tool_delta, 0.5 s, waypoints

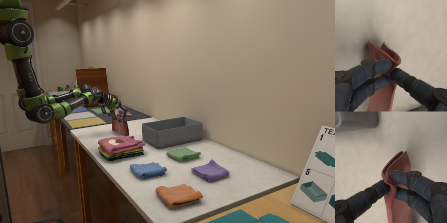R -290 406 1689, 39 90 21, -77 44 -46, 0, tips 0 -9 142, 12 8 144, -12 7 144. L -394 406 1871, 38 90 21, 76 -44 49, 0, tips 0 7 142, 12 -8 144, -12 -8 144. Base. Camera 538, -1 21 98, 100 3 0

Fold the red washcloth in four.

R500506521509500503500t500524485i500482491m500483491 L501499523490499502500t500477486i500518491m500518490 B500500500
